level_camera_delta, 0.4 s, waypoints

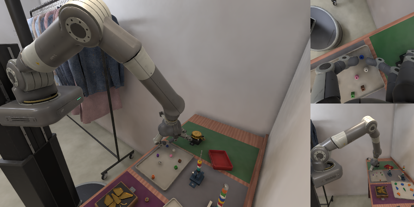R 64 519 606, -3 96 27, 93 -7 36, 17, tips 0 -21 158, 30 123 159, 0 19 160, -30 124 157. Base. Camera 1431, 0 42 91, 100 0 0

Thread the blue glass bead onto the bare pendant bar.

R502520499500500500500t500500501i500502498m500500500r500500500 B500500500
